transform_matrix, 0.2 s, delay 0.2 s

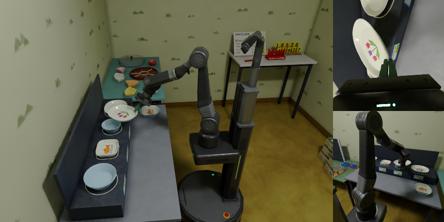R 542 -147 210, 58 18 -79, -76 -23 -61, 2. Base. Camera 439 1198 1055, -7 -84 -54, -100 8 -1
matrix: 0.294 -0.758 0.582 0.542 -0.956 -0.229 0.184 -0.147 -0.006 -0.611 -0.792 0.210; gripper: 0.002
base: 0.000 0.000 0.000

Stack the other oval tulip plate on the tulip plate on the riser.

matrix: -0.008 -0.790 0.613 0.573 -1.000 0.006 -0.004 -0.201 0.000 -0.613 -0.790 0.206; gripper: 0.000
